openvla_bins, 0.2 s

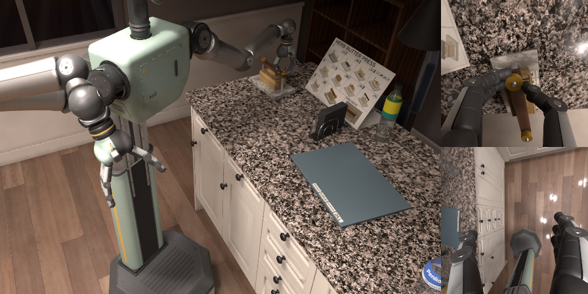R -214 89 1050, 38 82 43, -83 51 -22, 126, tips 0 -75 145, 23 74 147, 0 74 147, -23 74 147. L 321 -390 2138, 0 78 63, -96 18 -22, 23, tips 0 20 145, 23 -14 145, 0 -22 147, -23 -99 132. Base. Camera 1187, 1 -77 -63

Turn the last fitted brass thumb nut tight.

128 128 128 128 128 128 255 128 128 128 128 128 128 128 128 128 128 128 128 128 128 128 128 129 129 14 128 122 124 128 133 125 128 133 125 128 134 132 128 128 128
